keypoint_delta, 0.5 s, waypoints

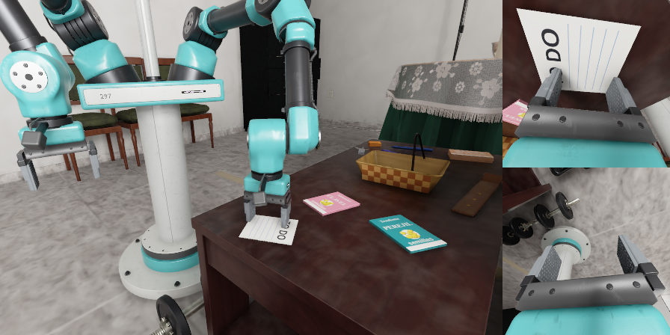R -379 172 489, 0 100 1, -84 0 -54, 94. L 28 310 544, 0 100 0, -93 0 37, 74. Camera 822, -1 32 95, 100 4 0

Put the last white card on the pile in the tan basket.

R500500500 L476505527518500524481501480
